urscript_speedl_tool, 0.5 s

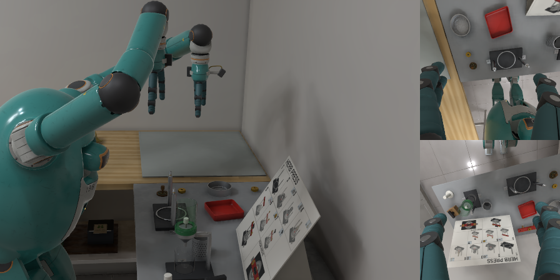R -133 400 1503, 2 100 1, 3 -1 100, 126, tips 0 -75 146, 12 74 147, -12 74 147. L -13 491 1798, 2 100 0, -3 0 -100, 126, tips 0 75 145, 12 -74 147, -12 -74 147. Base. Camera 1655, 1 32 95, 100 -5 0

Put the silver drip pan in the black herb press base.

speedl(in_tool([-0.013, 0.000, -0.010, 0.01, 0.04, 0.00]), a=5) # right
rq_move(0) # right
set_thumb([0.000, 0.000, 0.000]) # right
set_index([0.000, 0.000, 0.000]) # right
set_middle([0.000, 0.000, 0.000]) # right
speedl(in_tool([0.008, 0.001, -0.007, -0.01, -0.04, 0.00]), a=5) # left
rq_move(0) # left
set_thumb([0.000, 0.000, 0.000]) # left
set_index([0.000, 0.000, 0.000]) # left
set_middle([0.000, 0.000, 0.000]) # left
set_base([0.000, 0.000, 0.000])
